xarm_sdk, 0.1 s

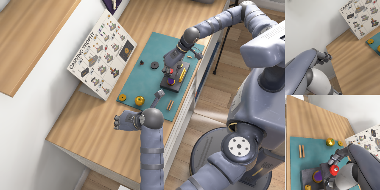R 447 -147 964, 1 3 -100, 63 78 2, 32, tips 15 24 125, 23 69 126, 7 74 127, -10 41 66, -22 39 60. L 448 242 1163, 0 -1 -100, -100 0 0, 96, tips 15 12 123, 21 -106 124, 4 -106 125, -13 -107 122, -28 -104 102. Base. Camera 152 502 2114, 30 -36 -88, -90 -41 -13
right.set_servo_cartesian([446.7, -147.3, 964.3, 178.6, -0.6, 140.9])
right.set_gripper_position(286)
right.move_thumb(15.4, 24.1, 124.7)
right.move_index(23.4, 69.0, 125.8)
right.move_middle(7.1, 73.9, 126.5)
right.move_ring(-9.8, 40.6, 66.1)
right.move_little(-21.7, 39.0, 59.8)
left.set_servo_cartesian([447.9, 242.3, 1162.6, 180.0, -0.3, -90.2])
left.set_gripper_position(850)
left.move_thumb(15.1, 12.0, 123.1)
left.move_index(21.1, -105.7, 124.2)
left.move_middle(4.0, -106.2, 125.3)
left.move_ring(-12.5, -106.9, 121.6)
left.move_little(-28.1, -104.4, 102.2)
base.move(0.0, 0.0, 0.0)

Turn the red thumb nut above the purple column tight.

right.set_servo_cartesian([477.6, -161.3, 962.5, 178.8, -0.6, 140.6])
right.set_gripper_position(260)
right.move_thumb(15.7, 24.6, 124.7)
right.move_index(23.4, 68.7, 125.5)
right.move_middle(6.3, 69.1, 125.0)
right.move_ring(-9.8, 40.6, 65.6)
right.move_little(-21.4, 39.0, 59.4)
left.set_servo_cartesian([449.5, 241.1, 1162.1, 179.9, -0.2, -90.2])
base.move(0.1, 0.0, 0.0)
